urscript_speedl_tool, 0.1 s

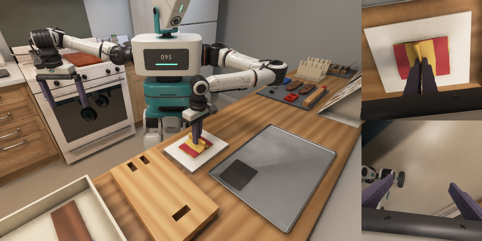R -481 368 698, 0 100 0, -100 0 2, 128. L 64 517 631, 0 100 0, -74 0 -68, 4. Base. Camera 565, -1 55 84, 100 1 0

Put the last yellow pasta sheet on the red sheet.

speedl(in_tool([0.000, 0.000, 0.000, 0.00, 0.00, 0.00]), a=5) # right
rq_move(0) # right
speedl(in_tool([0.000, -0.003, 0.032, 0.00, 0.00, 0.00]), a=5) # left
rq_move(242) # left
set_base([0.000, 0.000, 0.00])
